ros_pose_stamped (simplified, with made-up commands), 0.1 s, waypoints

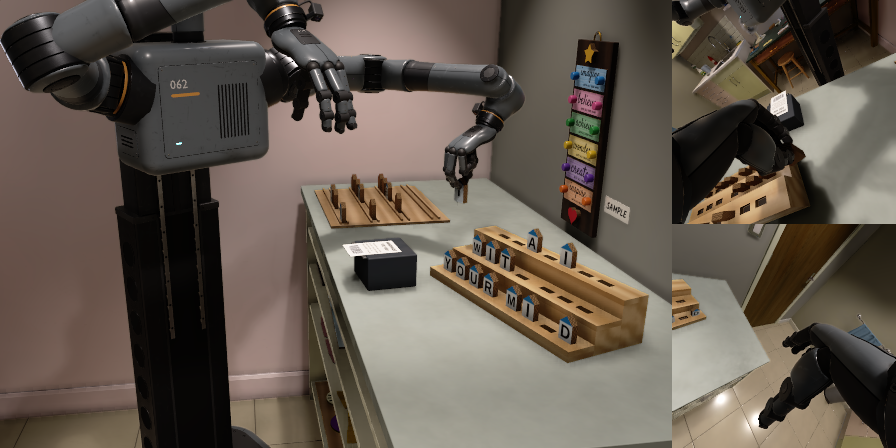R 505 -20 1240, 0 0 -100, 100 0 0, 96, tips 17 -13 122, 29 106 123, 6 107 125, -18 107 121. L 311 537 1011, -1 0 -100, 17 99 -1, 7, tips 16 -36 123, 25 -59 124, 6 -59 124, -14 -43 57. Base. Camera 1327 -651 1400, -74 60 -30, 63 78 -1
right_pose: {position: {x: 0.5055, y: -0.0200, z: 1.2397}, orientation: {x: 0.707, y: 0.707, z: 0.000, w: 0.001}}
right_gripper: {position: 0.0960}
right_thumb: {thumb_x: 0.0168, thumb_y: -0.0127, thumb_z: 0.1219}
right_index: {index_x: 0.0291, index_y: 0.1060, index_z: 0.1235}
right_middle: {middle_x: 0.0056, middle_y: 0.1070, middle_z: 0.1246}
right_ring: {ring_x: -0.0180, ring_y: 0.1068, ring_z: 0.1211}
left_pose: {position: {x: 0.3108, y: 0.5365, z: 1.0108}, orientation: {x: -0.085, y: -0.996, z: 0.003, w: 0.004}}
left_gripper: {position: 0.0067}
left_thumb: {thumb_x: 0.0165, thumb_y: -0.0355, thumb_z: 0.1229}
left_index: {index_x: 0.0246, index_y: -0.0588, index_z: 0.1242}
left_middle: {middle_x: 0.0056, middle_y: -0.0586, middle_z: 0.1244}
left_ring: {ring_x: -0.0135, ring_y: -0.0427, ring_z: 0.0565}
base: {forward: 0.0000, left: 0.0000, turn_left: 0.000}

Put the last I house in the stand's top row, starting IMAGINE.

right_pose: {position: {x: 0.5055, y: -0.0201, z: 1.2393}, orientation: {x: 0.707, y: 0.707, z: 0.000, w: 0.000}}
left_pose: {position: {x: 0.3423, y: 0.5320, z: 1.0087}, orientation: {x: -0.102, y: -0.995, z: -0.002, w: -0.002}}
left_gripper: {position: 0.0000}
left_thumb: {thumb_x: 0.0195, thumb_y: -0.0588, thumb_z: 0.1133}
left_index: {index_x: 0.0236, index_y: -0.0470, index_z: 0.1202}
left_middle: {middle_x: 0.0056, middle_y: -0.0477, middle_z: 0.1187}
left_ring: {ring_x: -0.0134, ring_y: -0.0423, ring_z: 0.0569}
base: {forward: -0.0003, left: 0.0000, turn_left: 0.001}
